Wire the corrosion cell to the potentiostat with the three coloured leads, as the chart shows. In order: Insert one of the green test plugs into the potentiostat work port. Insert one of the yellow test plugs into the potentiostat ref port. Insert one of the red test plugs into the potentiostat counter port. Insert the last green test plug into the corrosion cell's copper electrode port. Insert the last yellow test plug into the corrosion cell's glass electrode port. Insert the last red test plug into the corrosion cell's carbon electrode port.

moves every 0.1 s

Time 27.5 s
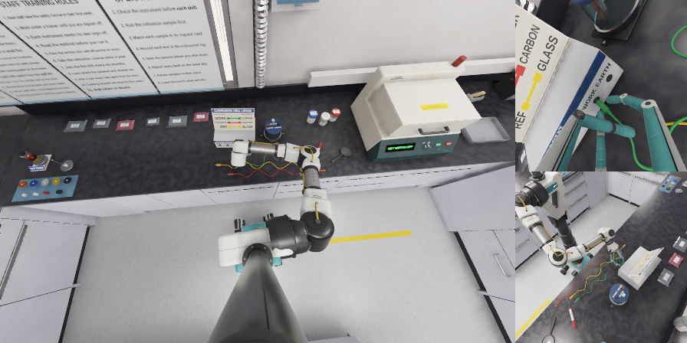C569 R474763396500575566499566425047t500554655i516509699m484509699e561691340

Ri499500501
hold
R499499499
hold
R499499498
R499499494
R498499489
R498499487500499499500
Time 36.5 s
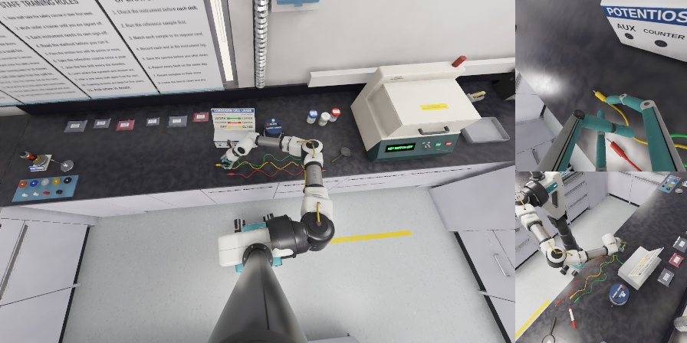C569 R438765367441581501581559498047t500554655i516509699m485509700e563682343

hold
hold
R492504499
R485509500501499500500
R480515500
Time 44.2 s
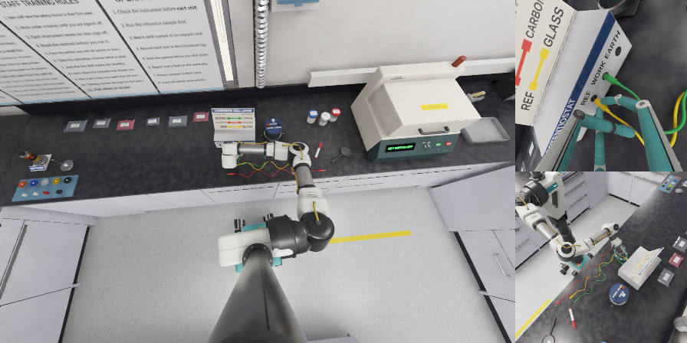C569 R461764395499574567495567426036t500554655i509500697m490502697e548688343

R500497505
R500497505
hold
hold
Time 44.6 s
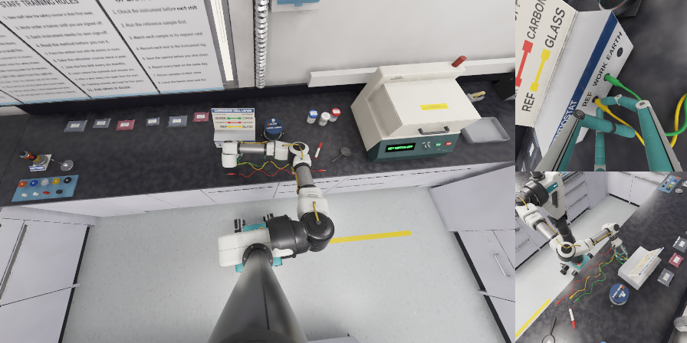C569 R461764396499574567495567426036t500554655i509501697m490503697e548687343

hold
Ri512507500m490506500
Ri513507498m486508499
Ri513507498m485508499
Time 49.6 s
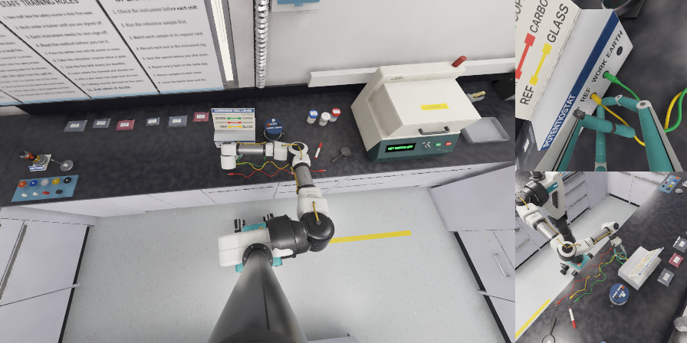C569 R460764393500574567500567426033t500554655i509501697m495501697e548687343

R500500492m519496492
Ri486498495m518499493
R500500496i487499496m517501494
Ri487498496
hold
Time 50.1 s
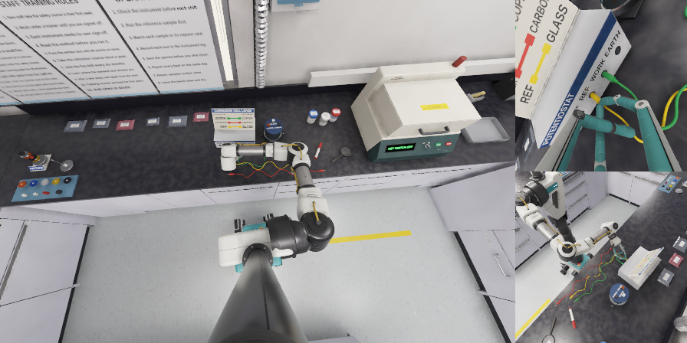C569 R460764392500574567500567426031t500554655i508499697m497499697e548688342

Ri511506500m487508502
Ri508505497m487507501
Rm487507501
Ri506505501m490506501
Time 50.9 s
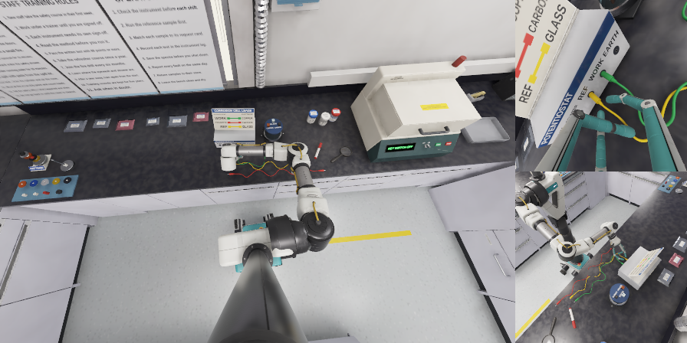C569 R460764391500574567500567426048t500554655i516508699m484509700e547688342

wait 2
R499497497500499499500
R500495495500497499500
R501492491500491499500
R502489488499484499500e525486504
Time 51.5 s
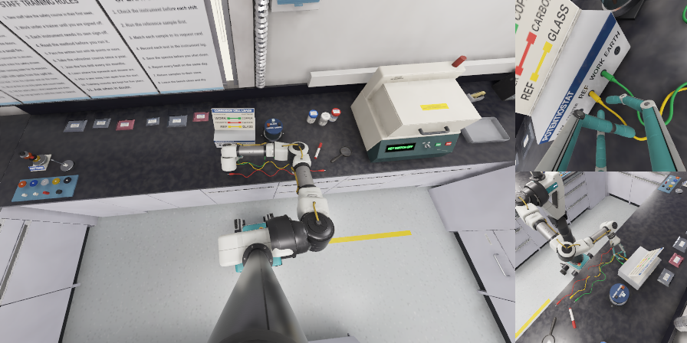C569 R461763390498574567504567426047t500554655i516509699m484509700e549687343

R503485483499480499500e532482504
R503482481499478499500
R504483478499477499500
R504483477499477499500
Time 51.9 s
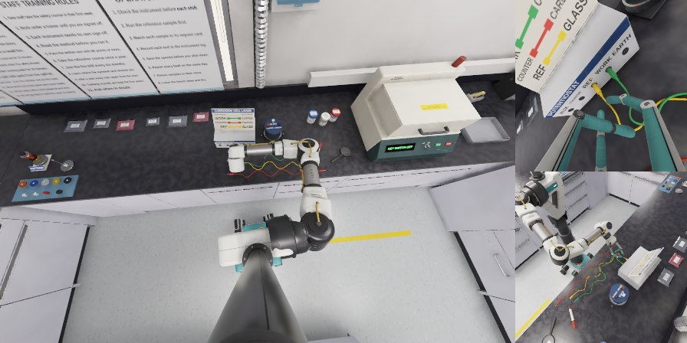C569 R461758384482575564523566429047t500554655i516509699m484509700e560681344

R505484476498477499500
R505486475498477498500
R505488475498476498500e533480497
R505490475499476499500e531479496
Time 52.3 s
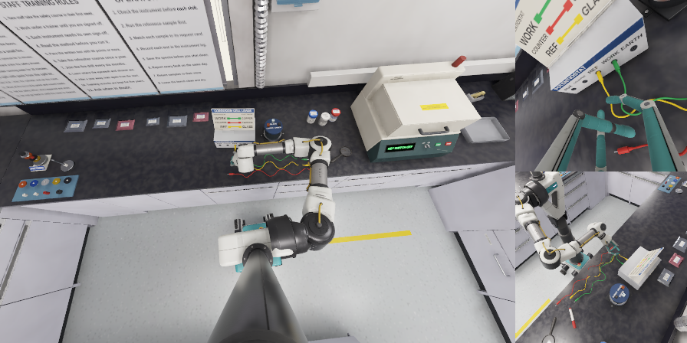C569 R461753375466577555544564437047t500554655i516509699m484509700e571675343

R505492475499477499500e531481495
R506495474499477499500e530484493
R506499474498477498500e526486493
R506501474498477499500e523485493
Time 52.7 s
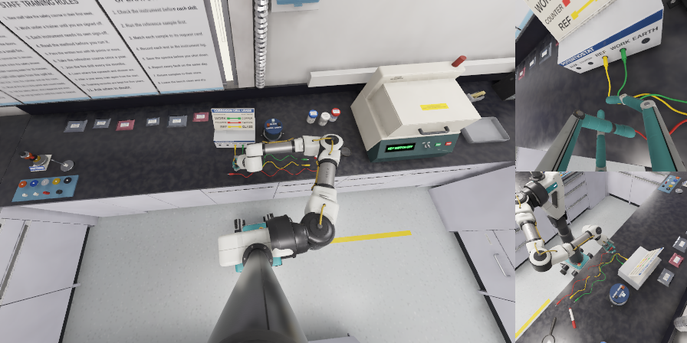C569 R462752366454578543561563451047t500554655i516509699m484509700e581669342

R505506475498477499500e518487494
R504509477498477499500e515485496
R503514479498476499500
R501517482499477499500
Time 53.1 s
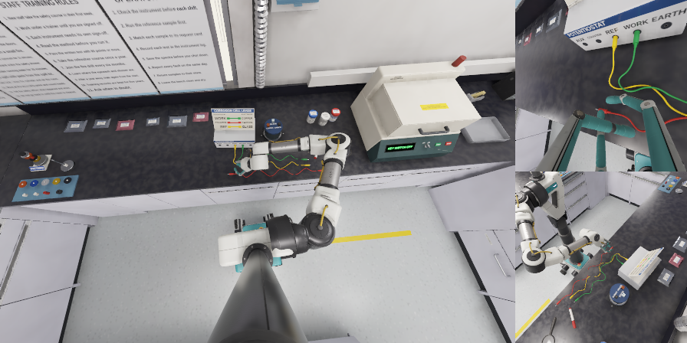C569 R464755356445579526573561469047t500554655i516509699m484509700e586664340

R499520485499477499500
R497520488499477498500
R495518494499476498500
R494514498499477499500
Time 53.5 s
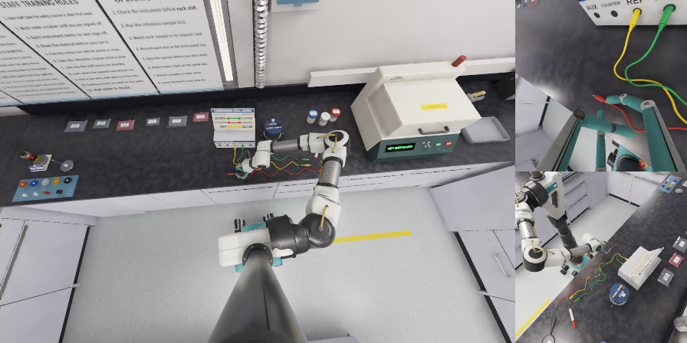C569 R463762351442581509580559490047t500554655i516509699m484509700e583661342

R494510500499483500500
R496506499499489500500
R497502498
hold
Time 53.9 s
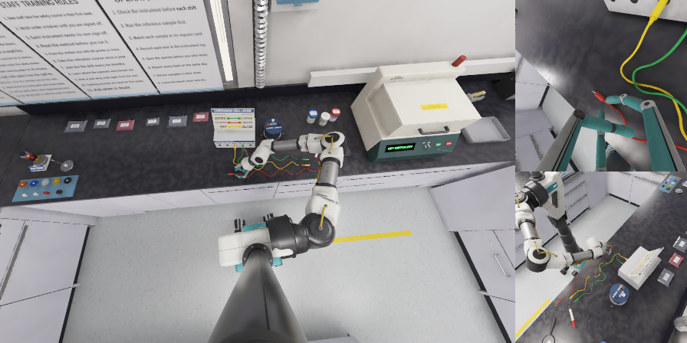C569 R462765351442581499581558502047t500554655i516509699m484509700e582665342

hold
hold
R493504498500499500500
R485509498
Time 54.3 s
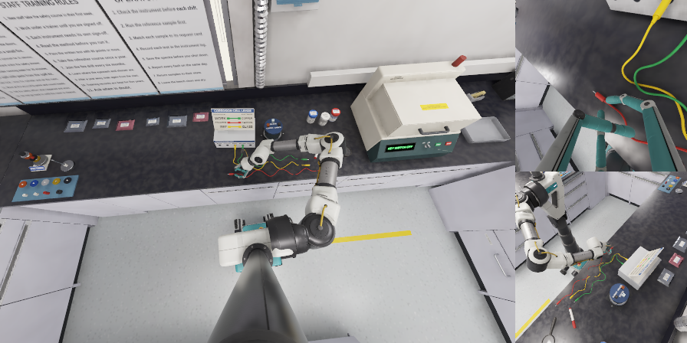C569 R460766351441581498581559503047t500554655i516509699m484509700e581666342

R480515498
R480518498500499500500
R486517498
R493513498
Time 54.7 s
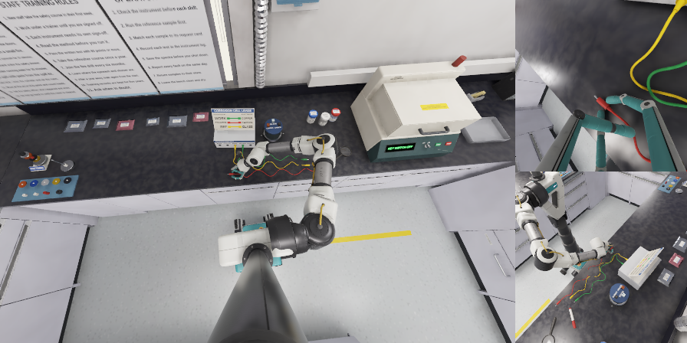C569 R455772350442581497581559504047t500554655i516509699m484508700e575671343

R497506499
Ri500501501m500502500
Ri501503502m500504501
Ri501504503m501506501
Ri501505503m501508502
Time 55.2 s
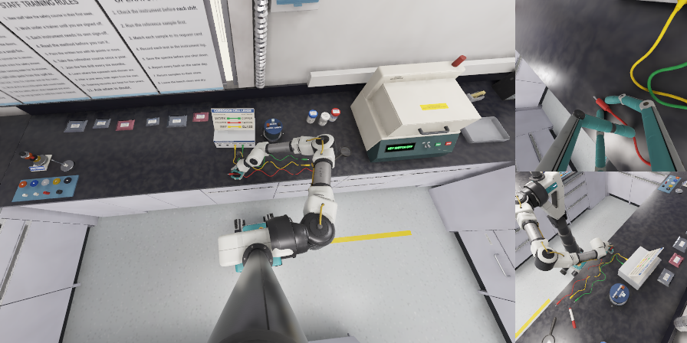C569 R454773351441581497581559504045t500554655i514507699m484507699e574672343

Ri491498501m511500501
Ri484494494m517495494
Ri486495494m514496494
Ri489500496m508501497
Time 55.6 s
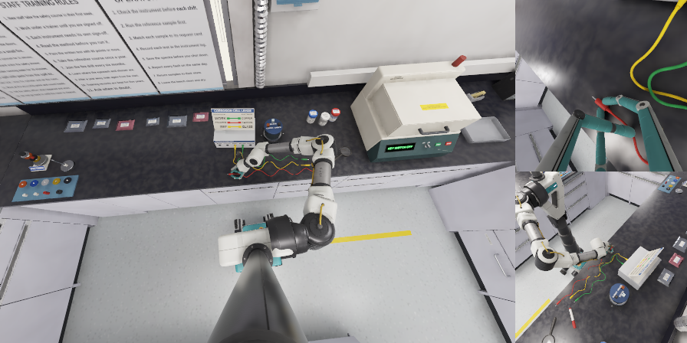C569 R454773350441581497581559504038t500554655i510503698m490504698e574672343

Ri490502497m507503498
Ri490502498
hold
Ri491501498
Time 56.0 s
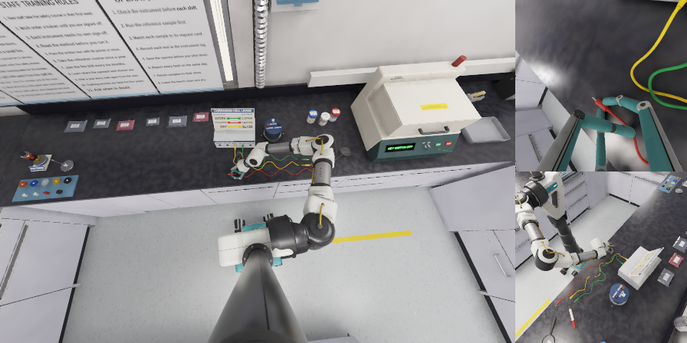C569 R454773350441581497581559504038t500554655i510504698m489506698e574672343

hold
Rm507501499
hold
hold
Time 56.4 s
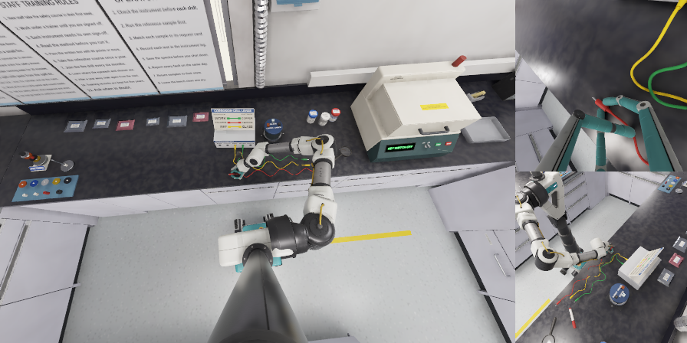C569 R454773350441581497581559504038t500554655i510505699m489506698e574672343

R500499498
R499496499500501499500
R499492499500506500500
R498487499501511500500
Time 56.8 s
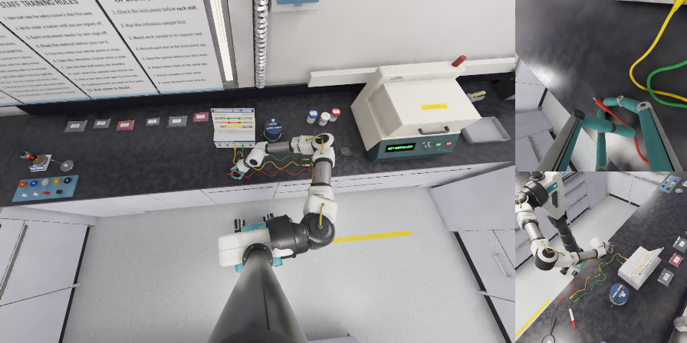C569 R454772351441581500581559500040t500554655i509506699m489507699e574670343

R498482501501517501500
R496480503501520501500
R495481506500522501500
R494482510500523501500
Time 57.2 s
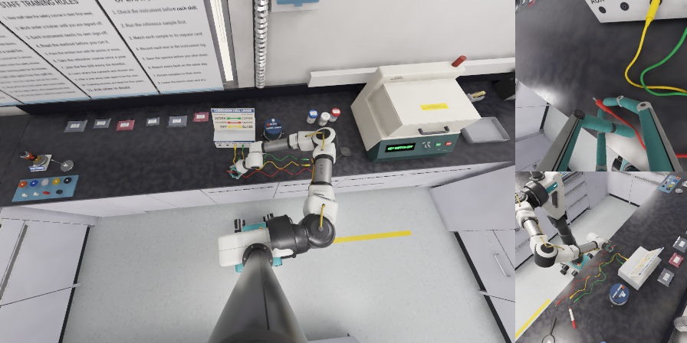C569 R454766353442580514578560482040t500554655i509506699m489507699e572662345

R493484514501524501500
R492487516501524502500e499516498
R492489518501524502500
R492491518501524502500
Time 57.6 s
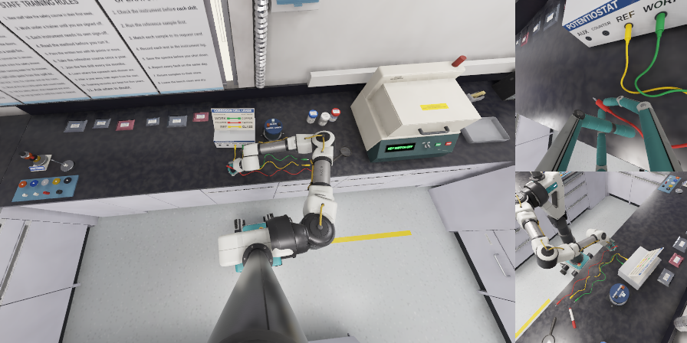C569 R452761361446579531569562461040t500554655i509506699m489508699e572668345

R492493519501524501500
R492495518501524501500
R492496519501523501500
R492497519501523502500e478514501
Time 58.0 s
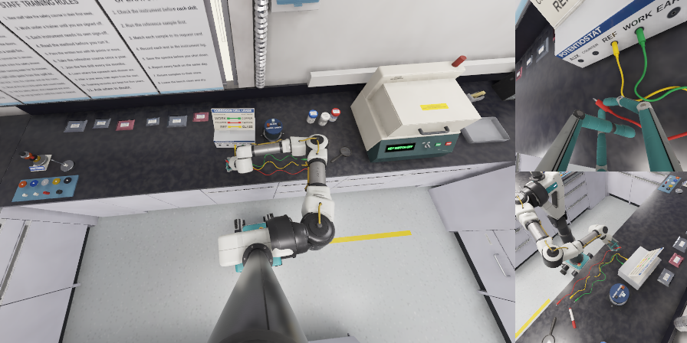C569 R450760368456578545554563444040t500554655i509506699m489508699e566674345

R492499520501523502500e476513501
R493500520501524501500e474513501
R492500520501523501500e472513500
R493501520502523501500e471513499
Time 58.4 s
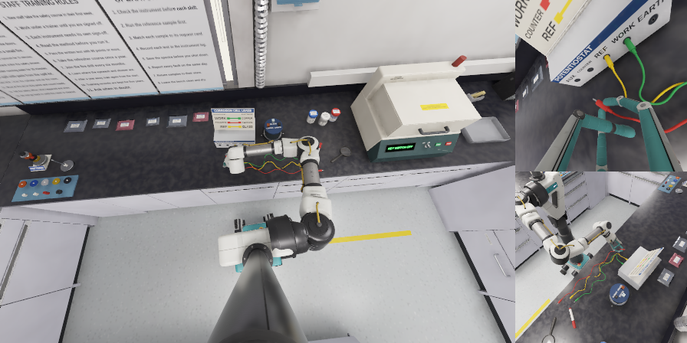C569 R448760377469577556535564432040t500554655i509506699m489508699e557679345

R493501520502523501500e471513498
R494503520501524501500e470513497
R494503520501524502500e469511497
R495504519501523502500
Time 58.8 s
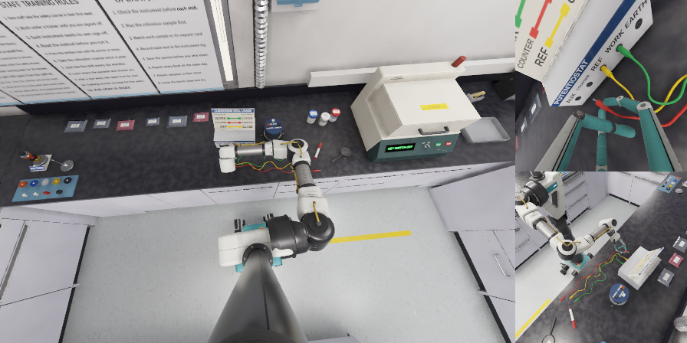C569 R448761385485576563513565425040t500554655i509506699m489508699e546683344

R496503516501522501500
R496501513501521501500e469502497
R497501508501516501500e475496499
R498500504501509501500e483492501
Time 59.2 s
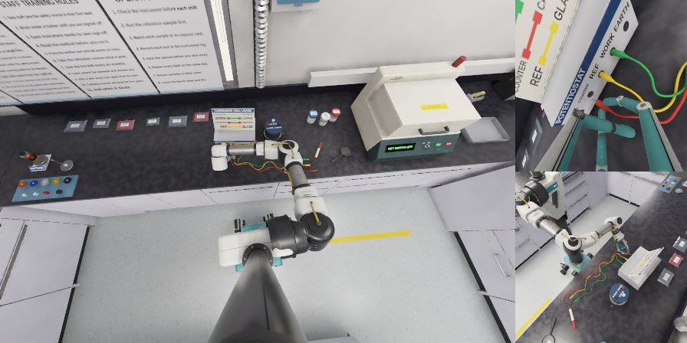C569 R448762390499575566495566425040t500554655i509506699m489508699e536684343

R499500502501504500500
hold
hold
hold
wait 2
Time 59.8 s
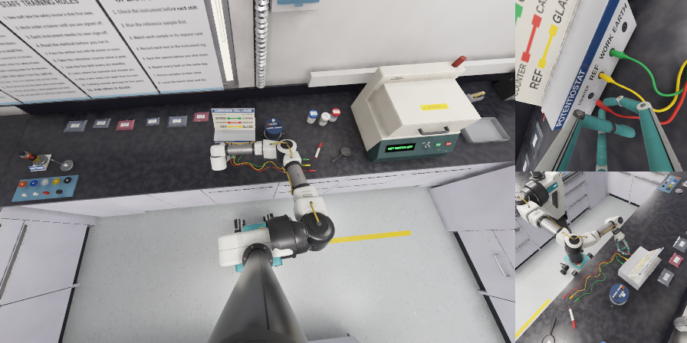C569 R448762390500575567493566426040t500554655i509506699m489508699e534683343

R500499501499503504500i491499497
R500499504498506506500i489497497
R500501506498506506500i488497496
R499502506i487497496
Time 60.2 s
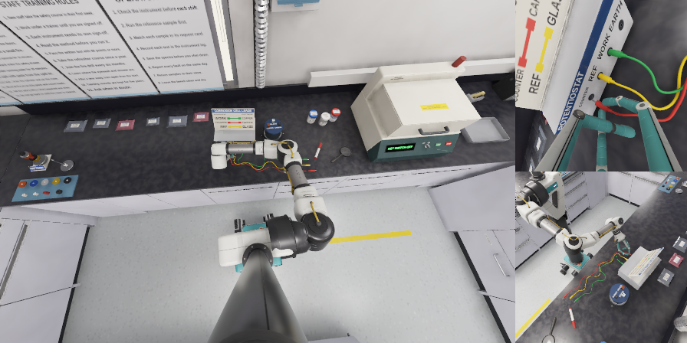C569 R448763391499576565486564425039t500554655i508504698m488509699e535684343

R498503505i489499496
R497502505m509496497
R498501504
R499499504500500500500
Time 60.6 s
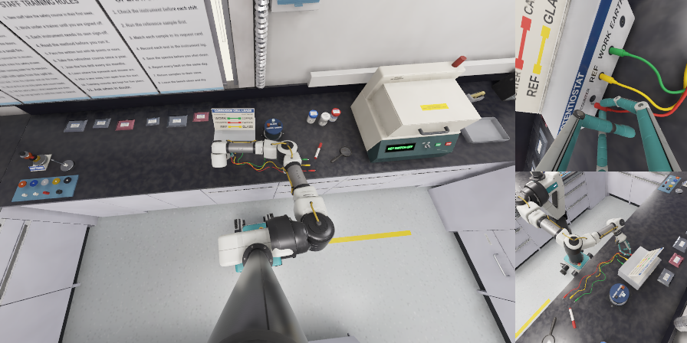C569 R448764394499576565485564425038t500554655i505501697m487510700e534684343

hold
hold
R499499501
hold
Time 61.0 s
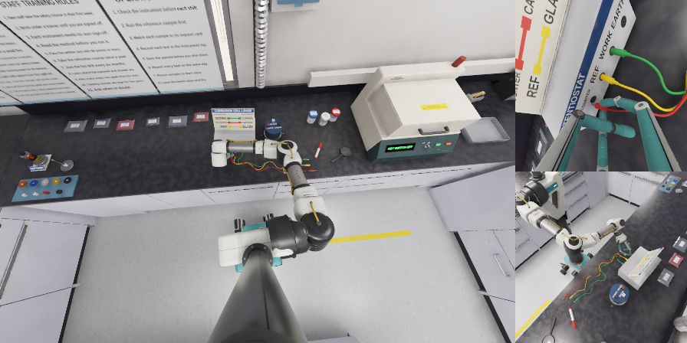C569 R448764394499576565485564425038t500554655i505501697m488512700e534684343

hold
hold
hold
R500497495
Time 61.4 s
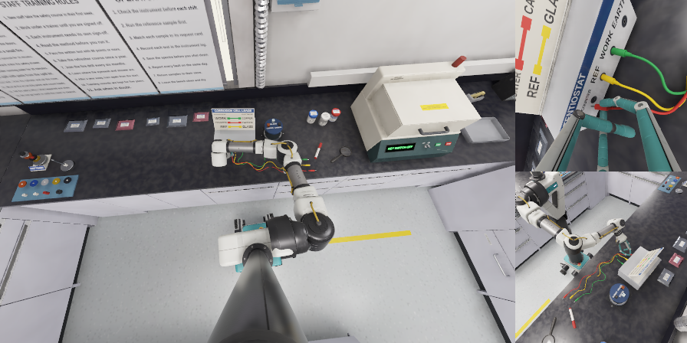C569 R448764395499576565485564425038t500554655i504500696m488512700e534684343

R501495492
R502493489
R502494490
R501495493
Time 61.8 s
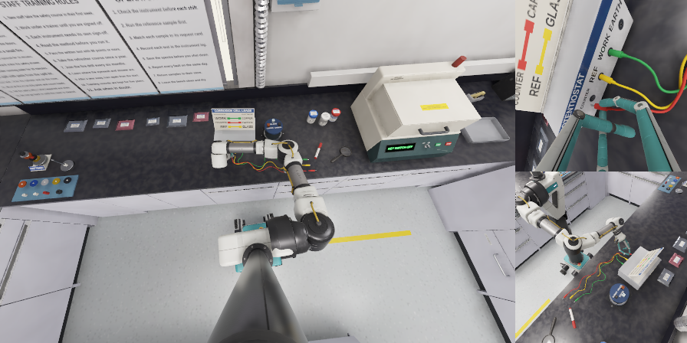C569 R448762392499576565485564425037t500554655i504500696m488511700e536684343

hold
hold
hold
R499499492
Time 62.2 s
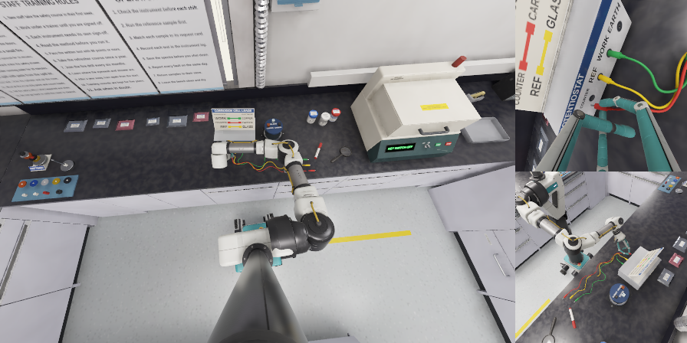C569 R449762391499576565485564425037t500554655i504500696m488511700e536684343

R498500483499499499500
R495503468498497497500
R491507457496494495500
R488516456495492493500
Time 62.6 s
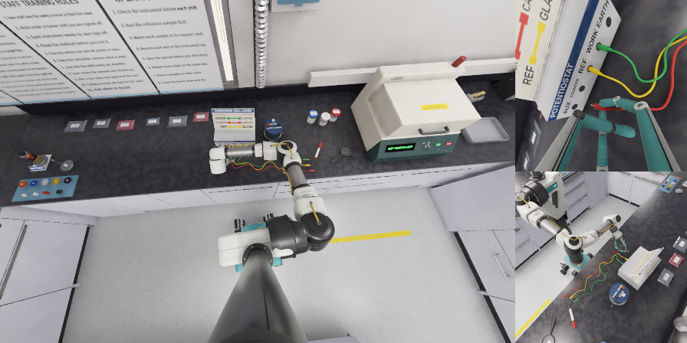C569 R447763380499578562490562422037t500554655i504500696m488511700e534685343

R487522464495492493500
R489523478496494494500
R494518489
R497511495498498499500
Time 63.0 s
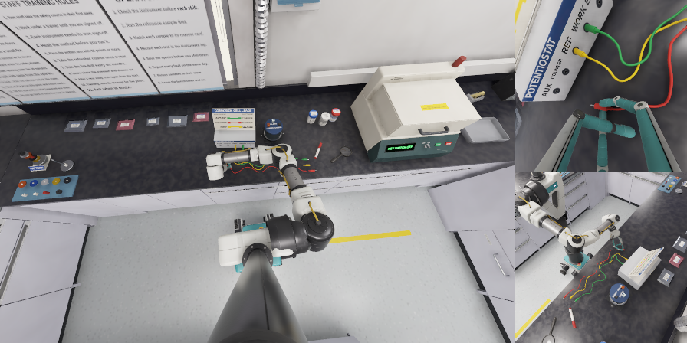C569 R444771373500581559500559419037t500554655i504500696m488511700e530688341

R499505498499499500500
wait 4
R500499500
hold
hold
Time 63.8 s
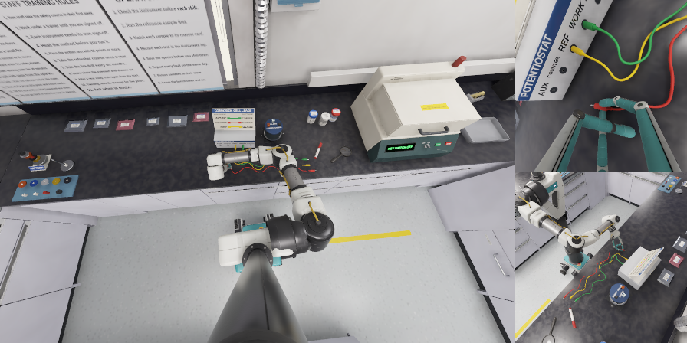C569 R444772373500581558500558419037t500554655i504500696m488511700e530689341

Ri517510502m495496500
Rm492494500
Ri516509501m490493500
Ri506503501m498500500
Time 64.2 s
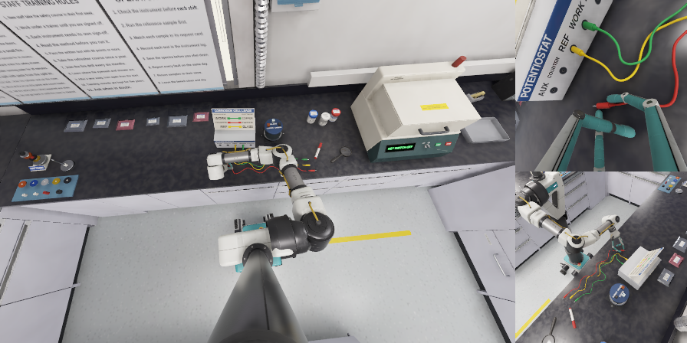C569 R444772373500581558500558419052t500554655i521509698m480504699e530689341

Ri497500501m504504500
Ri494498501
Rm503502500
Ri497499500
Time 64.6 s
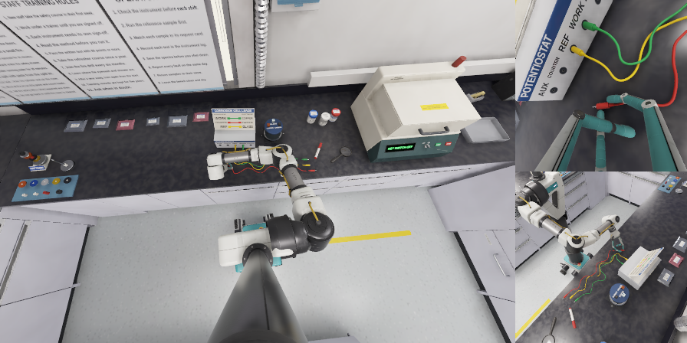C569 R444772373500581558500558419048t500554655i517509699m484509699e530689341

hold
hold
hold
R502491494
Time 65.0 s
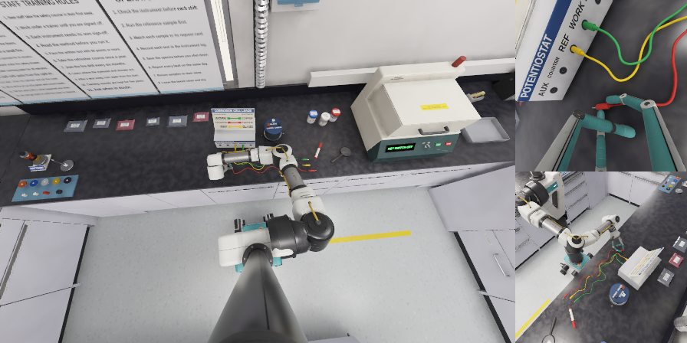C569 R444772373500581558500558419047t500554655i516509699m484509699e530689341

R505483489
R507478487
R506480488e504489505
R503486492
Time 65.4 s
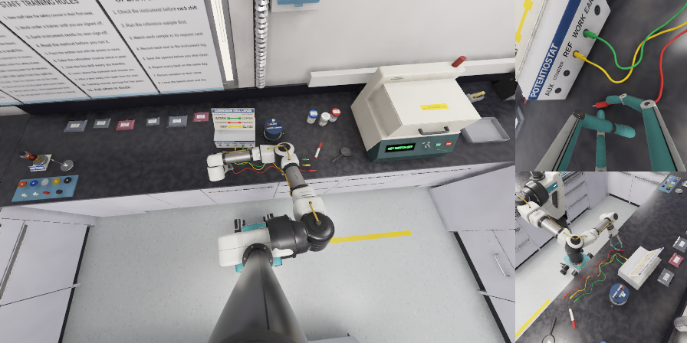C569 R446766369499581558500558419047t500554655i516509699m484509699e532686342

hold
hold
R500499499
hold
R499499499500499500500
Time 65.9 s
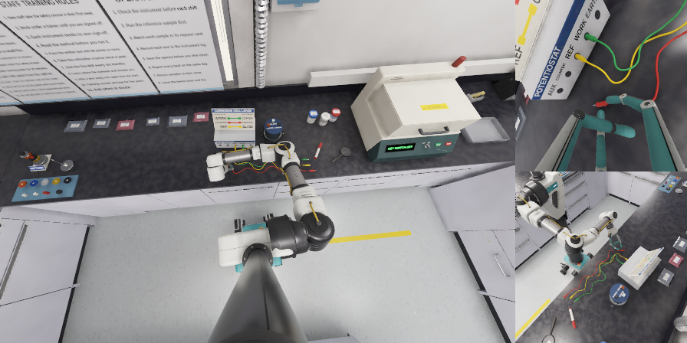C569 R446765368500581558500558419047t500554655i516509699m484509699e532685343

R500500500501492500500
R500502502501484500500
R500504504501478500500
R499506505500476500500
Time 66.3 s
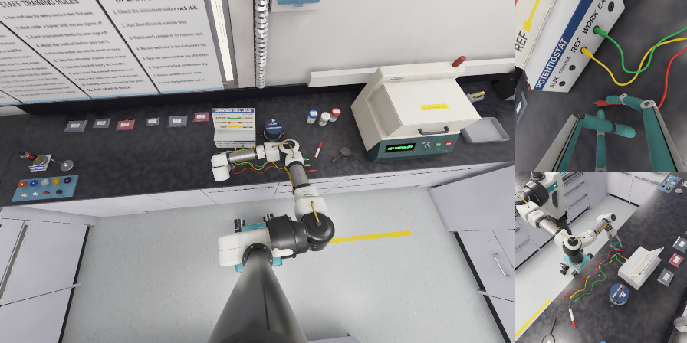C569 R446766370489581558515559421047t500554655i516509699m484509699e537684344

R498507506500476500500
R498507506500476500500
R498508506500476500500
R499508506500476500500
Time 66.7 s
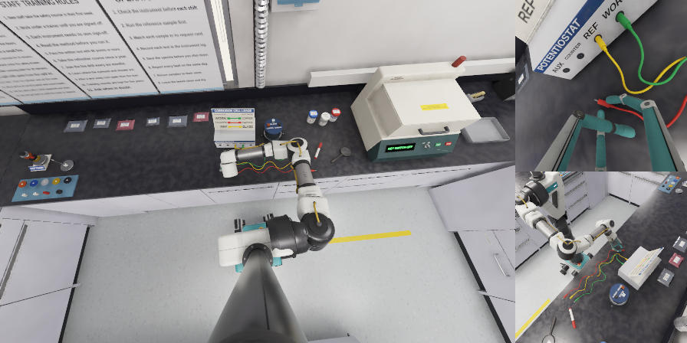C569 R444769372473581552538559429047t500554655i516509699m484509699e547681345

R499509505500476500500e523491502
R500509504500477500500e521490502
R500508502500481500500e516493501
R500507501500487500500e511497500
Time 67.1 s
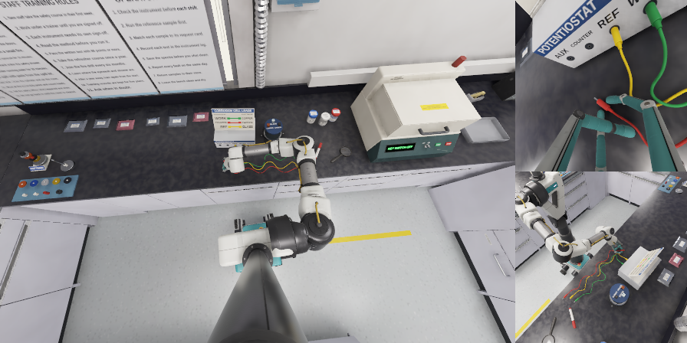C569 R443772372460581544555559441047t500554655i516509699m484509699e553678345

R500505500500493500500e506498500
R499503499
R499502499500499500500i499501501m501502501
Rm501504501
Ri499503502m501505501
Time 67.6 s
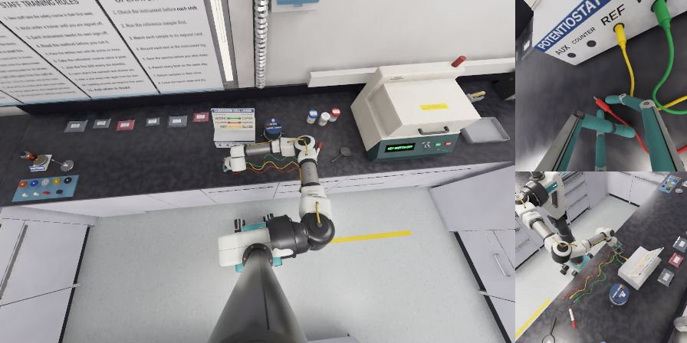C569 R443773373458581542557559443046t500554655i515507699m485508699e554678346

Ri499505502m500506501
Ri499506502m500507502
Ri489498499m511498499
Ri484493494m516494494
Ri487494495m513494495
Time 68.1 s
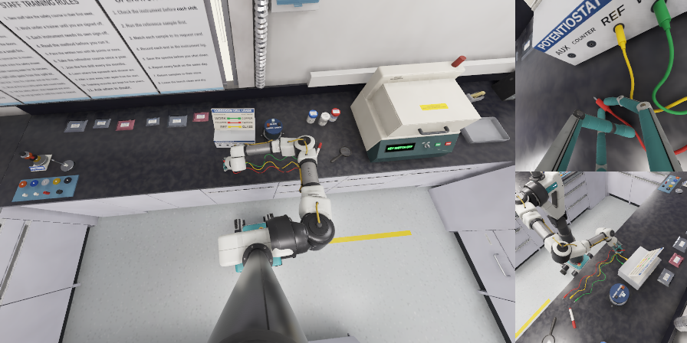C569 R443773373458581542557559443039t500554655i510506699m489506699e554678346

Ri491500497m509500497
Ri491503498m508502498
hold
hold
hold
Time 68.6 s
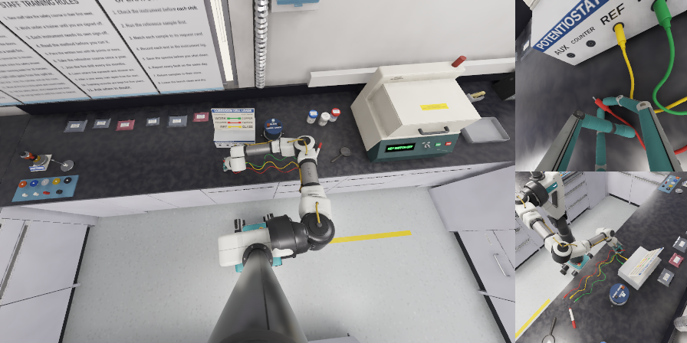C569 R443773373458581542557559443038t500554655i510505699m489505698e554678346

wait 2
R499498499
R499496499
R500491500501505501500
R500486501501511501500
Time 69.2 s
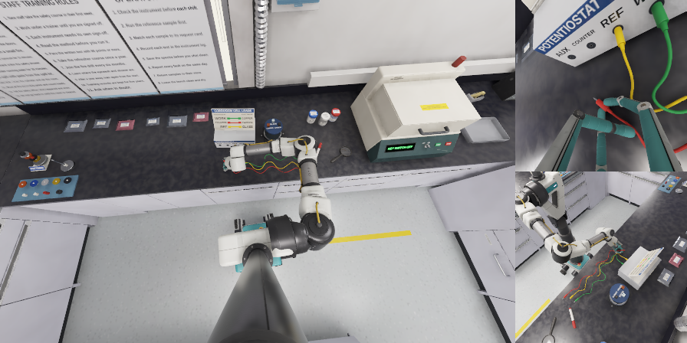C569 R443772373459580543555560442040t500554655i509507699m489507699e555678345

R501482503502518502500
R501480507502521502500
R502481511503523502500
R503483514503524502500e484503500
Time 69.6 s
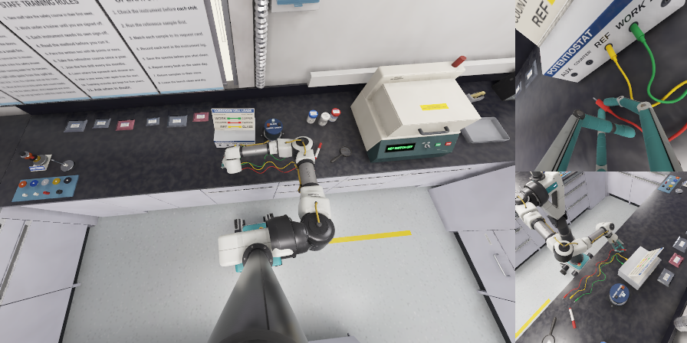C569 R445765377470578554538562431040t500554655i510507699m489507699e552679345

R503487516503524502500e482503500
R503490518503524503500e480504499
R502494519503524503500
R501496519503524502500
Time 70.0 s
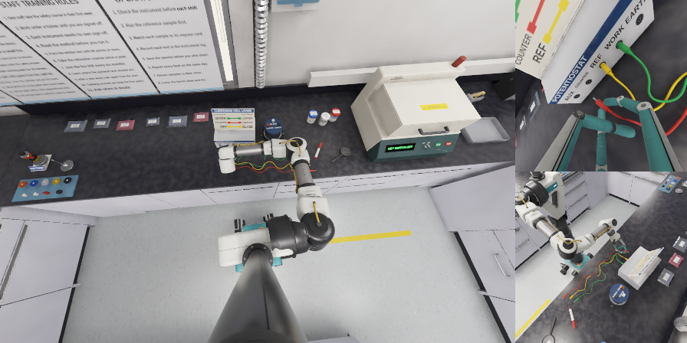C569 R447762384484576563514565425040t500554655i510507699m489508699e545681345

R499498516503523502500
R498500513503522502500
R498501509502516502500e478503497
R498501506501510501500e485497499
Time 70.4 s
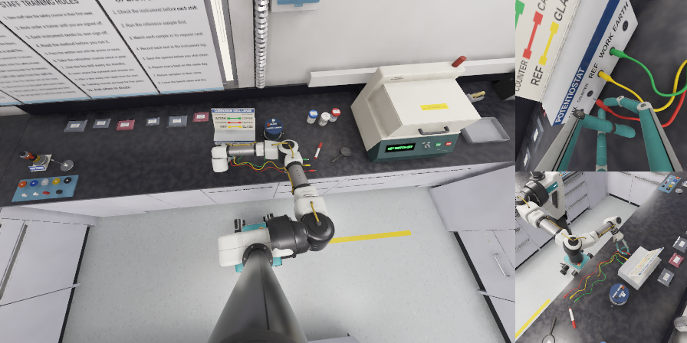C569 R448762389498574567495567426040t500554655i510507699m489508699e536684343

R499499503501504500500
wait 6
R499499498
hold
hold
